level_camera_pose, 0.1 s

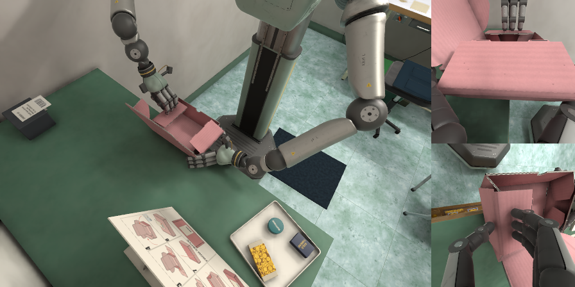R -150 716 632, 35 90 -25, 73 -44 -53, 28, tips 0 -24 145, 23 22 147, 0 22 147, -23 22 147. L 1 771 498, -81 24 53, 56 9 82, 126, tips 0 103 125, 23 -104 127, 0 -101 130, -23 -103 128. Base. Camera 1577, 6 84 54, 100 -7 0
R463679408535590475573456447028t500500500i500500500m500500500r500500500 L500693375419524553556509582126t500500500i500500500m500500500r500500500 B500500500

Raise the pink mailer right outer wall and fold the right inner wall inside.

R462681408534591476573458446026t500499500i500501501m500499501r500494499 L499693375419524553556508582126i500502501m500498499
